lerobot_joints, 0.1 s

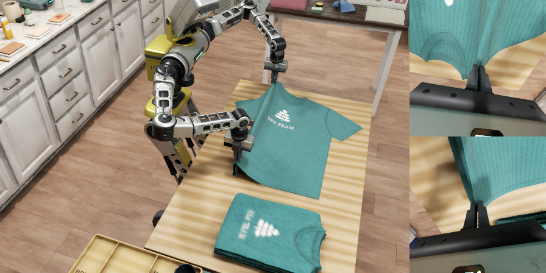R joints 80 68 -86 109 -95 86 -50, 407 -318 902, 0 0 -100, 100 1 0, 4. L joints 107 65 -120 111 -88 75 -46, 402 305 903, 0 0 -100, -100 -1 0, 4. Torso joints 401. Base. Camera 736 -1498 2048, -29 71 -64, 93 36 -1
{"right_j1.pos": 79.6, "right_j2.pos": 68.4, "right_j3.pos": -86.1, "right_j4.pos": 109.0, "right_j5.pos": -95.3, "right_j6.pos": 85.7, "right_j7.pos": -49.9, "right_grip.pos": 4, "left_j1.pos": 107.3, "left_j2.pos": 64.8, "left_j3.pos": -119.6, "left_j4.pos": 110.9, "left_j5.pos": -87.9, "left_j6.pos": 74.6, "left_j7.pos": -45.7, "left_grip.pos": 3, "t1.pos": 401.1, "forward.pos": 0.0, "left.pos": 0.0, "turn_left.pos": 0.0}

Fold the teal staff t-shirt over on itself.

{"right_j1.pos": 80.5, "right_j2.pos": 68.9, "right_j3.pos": -85.4, "right_j4.pos": 109.9, "right_j5.pos": -94.8, "right_j6.pos": 86.6, "right_j7.pos": -49.6, "right_grip.pos": 0, "left_j1.pos": 108.3, "left_j2.pos": 65.6, "left_j3.pos": -119.0, "left_j4.pos": 111.7, "left_j5.pos": -87.8, "left_j6.pos": 75.5, "left_j7.pos": -45.7, "left_grip.pos": 0, "t1.pos": 401.2, "forward.pos": 0.0, "left.pos": 0.0, "turn_left.pos": 0.0}
